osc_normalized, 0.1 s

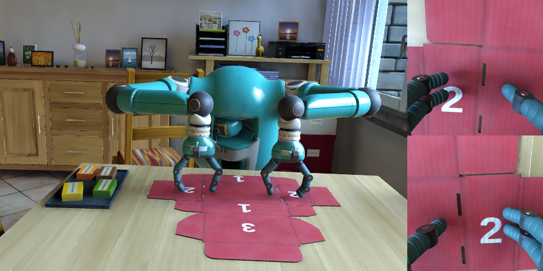R 560 -122 21, 7 -1 -100, 2 -100 1, 69, tips 0 -44 143, 12 42 144, -12 44 145. L 565 128 20, 8 1 -100, 1 -100 -1, 65, tips 0 42 142, 12 -40 142, -12 -40 142. Base. Camera 1584 -83 422, -97 -2 -24, -3 100 3

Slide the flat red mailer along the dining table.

[-0.084, -0.022, 0.019, 0.026, 0.010, 0.001, 0.25, 0.000, 0.035, -0.029, 0.000, -0.031, -0.028, 0.000, -0.034, -0.030, -0.088, 0.033, 0.019, -0.031, 0.017, 0.006, 0.32, 0.000, -0.020, -0.006, 0.000, 0.015, 0.002, 0.000, 0.018, 0.003, 0.000, 0.000, 0.000]
